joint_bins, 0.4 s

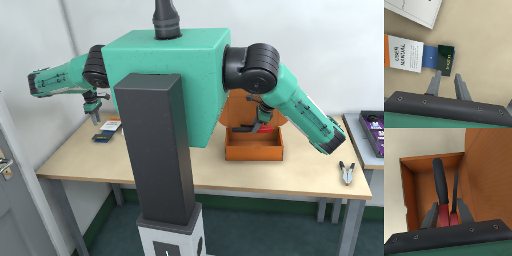R joints 25 34 -39 95 59 -75 -68, 561 -176 125, 9 42 -90, 97 15 17, 41. L joints 39 70 -61 68 82 -66 -90, 511 671 126, -1 1 -100, -100 -9 0, 30. Torso joints 824. Base. Camera -790 -344 925, 82 29 -50, 29 -95 -9

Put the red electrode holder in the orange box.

128 120 124 105 125 141 114 72 128 128 128 128 128 128 128 70 128 128 128 128
